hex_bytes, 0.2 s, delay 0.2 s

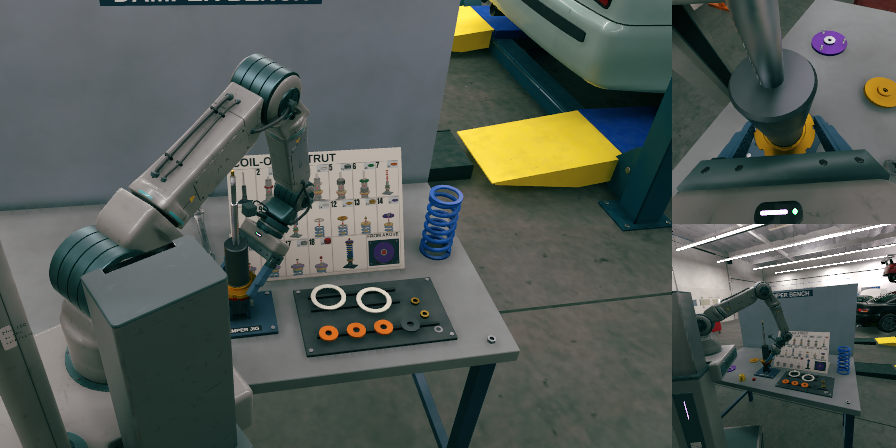R -152 939 993, -49 71 -51, -71 0 70, 85. Base. Camera 1053, 4 62 79, 100 -6 0

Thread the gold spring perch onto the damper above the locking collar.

8057FB80659B7F8A564FE800800800
